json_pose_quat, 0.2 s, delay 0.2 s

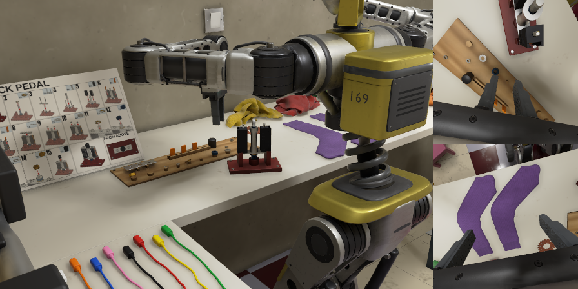R 299 -291 1052, 0 0 -100, 0 100 0, 110. L 402 110 957, -2 -2 -100, -57 82 0, 27. Base. Camera -620 805 1347, 78 -52 -36, -57 -82 -3
{"right": {"position": [0.299, -0.291, 1.052], "rotation": [0.000, 0.000, 1.000, 0.000], "gripper": 0.110}, "left": {"position": [0.402, 0.110, 0.957], "rotation": [0.012, 0.298, -0.954, 0.005], "gripper": 0.027}, "base": [0.000, 0.000, 0.000]}

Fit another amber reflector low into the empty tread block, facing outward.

{"left": {"position": [0.484, 0.130, 0.927], "rotation": [0.003, 0.055, -0.998, 0.000]}}
